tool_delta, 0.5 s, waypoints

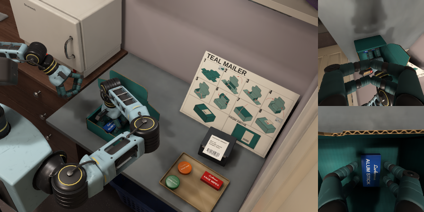R -100 1119 888, 0 100 0, -82 0 57, 53, tips 19 -34 130, 19 34 131, -19 34 131, -19 -34 131. L -237 971 921, 64 77 -9, 52 -34 78, 0, tips 19 6 108, 19 -7 109, -19 -7 109, -19 6 108. Base. Camera 1139, 7 74 67, 100 -9 0

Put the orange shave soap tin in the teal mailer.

R500500468500500500505t500498501i500503500m500503500r500496500 L500500500500500500500t500499500i500502499m500502499r500498500
